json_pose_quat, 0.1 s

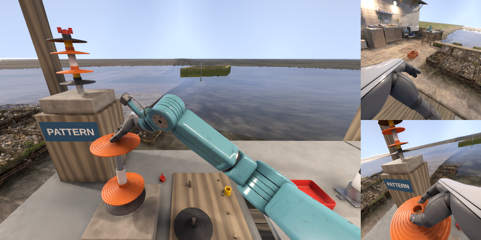R 642 56 375, 14 78 -61, 98 -17 0, 17, tips 15 25 125, 14 68 126, 6 44 67. L 379 423 417, 59 39 -70, 55 -83 0, 96, tips 15 12 123, 21 -106 124, 4 -106 125. Base. Head -16 23. Camera 183 -25 604, 89 -25 -39, -27 -96 0
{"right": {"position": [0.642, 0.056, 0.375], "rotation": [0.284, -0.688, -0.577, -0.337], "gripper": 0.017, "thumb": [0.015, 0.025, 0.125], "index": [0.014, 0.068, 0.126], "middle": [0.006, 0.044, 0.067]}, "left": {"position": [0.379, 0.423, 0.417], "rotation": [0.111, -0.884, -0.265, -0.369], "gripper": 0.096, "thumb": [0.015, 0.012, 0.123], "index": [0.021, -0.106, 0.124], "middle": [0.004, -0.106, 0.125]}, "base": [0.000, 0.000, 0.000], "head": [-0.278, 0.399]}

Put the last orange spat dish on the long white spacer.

{"right": {"position": [0.641, 0.057, 0.370], "rotation": [0.284, -0.687, -0.576, -0.338], "gripper": 0.002, "thumb": [0.015, 0.031, 0.124], "index": [0.015, 0.062, 0.125]}, "head": [-0.276, 0.400]}
